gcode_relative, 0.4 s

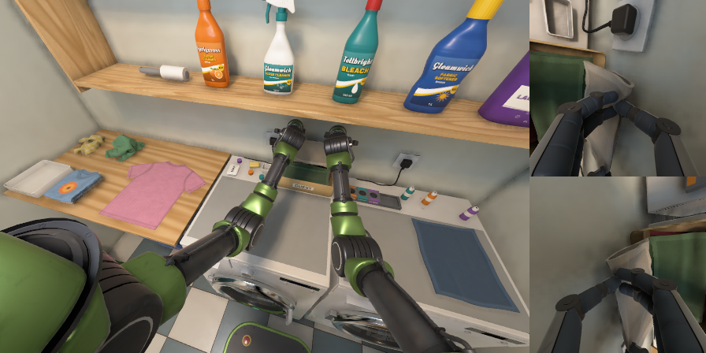R 878 -80 215, 63 0 -78, -78 7 -62, 0, tips 0 -6 141, 12 6 143, -12 8 144. L 878 86 214, 62 0 -78, 78 7 62, 0, tips 0 6 141, 12 -8 144, -12 -7 144. Base. Camera 114 22 756, 66 19 -73, 27 -96 0

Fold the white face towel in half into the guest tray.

T1 G91 G1 X16.1 Y0.1 Z-15.9 A0.2 B-0.7 C0.0 S0.0
T2 G91 G1 X16.2 Y0.5 Z-16.5 A0.2 B-0.8 C0.0 S0.0
